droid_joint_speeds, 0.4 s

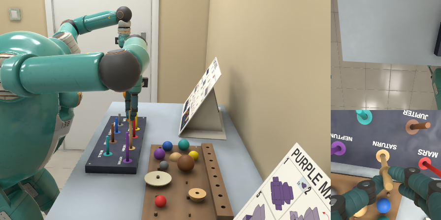R joints 112 49 -69 118 102 -88 -9, 370 -26 143, -6 7 -100, -24 97 8, 8, tips 0 -8 145, 12 10 147, -12 22 147. L joints 133 132 -93 126 -71 104 -67, 283 460 216, 0 0 -100, 0 -100 0, 126, tips 0 75 145, 12 -74 147, -12 -74 147. Torso joints 418. Base. Camera 482 -1042 508, 0 95 -32, 100 1 3

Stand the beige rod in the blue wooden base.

[0.00, 0.00, 0.00, 0.00, 0.00, 0.00, 0.00, 0.90, 0.000, -0.027, 0.009, 0.000, 0.033, 0.010, 0.000, 0.009, -0.002, 0.00, 0.00, 0.00, 0.00, 0.00, 0.00, 0.00, 0.00, 0.000, 0.000, 0.000, 0.000, 0.000, 0.000, 0.000, 0.000, 0.000, 0.000, 0.000, 0.000, 0.000]
